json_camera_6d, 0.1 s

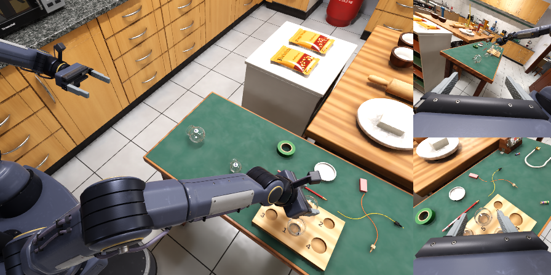R 280 169 702, 71 28 65, 21 79 -57, 69. L -389 -180 897, 91 41 -4, -30 58 -76, 110. Base. Camera 774, -2 -59 -81
{"right": {"position": [0.280, 0.169, 0.702], "rotation": [0.678, -0.538, -0.502, 0.208, 0.794, -0.571], "gripper": 0.069}, "left": {"position": [-0.389, -0.180, 0.897], "rotation": [0.287, -0.707, -0.646, -0.296, 0.576, -0.762], "gripper": 0.110}, "base": [0.000, 0.000, 0.000]}

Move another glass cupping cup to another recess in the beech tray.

{"right": {"position": [0.289, 0.183, 0.723], "rotation": [0.674, -0.543, -0.500, 0.208, 0.790, -0.577], "gripper": 0.069}, "left": {"position": [-0.389, -0.180, 0.898], "rotation": [0.287, -0.707, -0.646, -0.297, 0.576, -0.762], "gripper": 0.110}, "base": [0.000, 0.000, 0.001]}
